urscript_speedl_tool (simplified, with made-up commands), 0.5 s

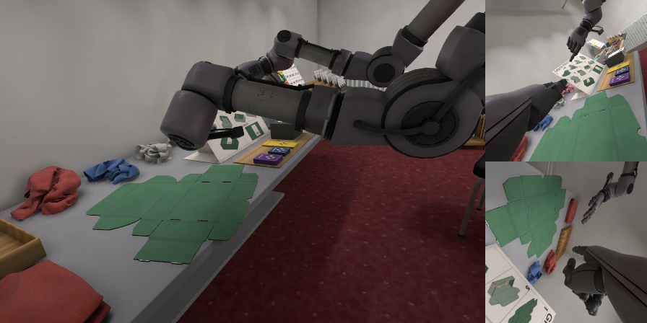R -63 109 980, -84 36 41, -40 10 -91, 0, tips 31 82 89, 30 140 101, 5 30 76, -10 24 77, -24 27 90. L -121 218 600, -10 91 41, 21 42 -88, 30, tips 56 -104 74, 30 -143 97, 5 -154 102, -20 -144 97, -44 -120 88. Base. Camera 1150, -4 36 93, 99 11 0

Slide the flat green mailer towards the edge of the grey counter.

right: speedl(in_tool([0.082, 0.009, 0.031, 0.00, 0.00, 0.00]), a=5)
right: rq_move(255)
right: set_thumb([0.000, 0.000, 0.000])
right: set_index([0.001, 0.006, -0.008])
right: set_middle([0.000, 0.011, -0.015])
right: set_ring([-0.001, 0.010, -0.015])
right: set_little([0.001, -0.004, -0.017])
left: speedl(in_tool([0.000, 0.037, 0.079, 0.00, 0.00, 0.00]), a=5)
left: rq_move(175)
left: set_thumb([0.000, 0.000, 0.000])
left: set_index([0.000, 0.000, 0.000])
left: set_middle([0.000, 0.000, 0.000])
left: set_ring([0.000, 0.000, 0.000])
left: set_little([0.000, 0.000, 0.000])
set_base([0.000, 0.000, 0.000])
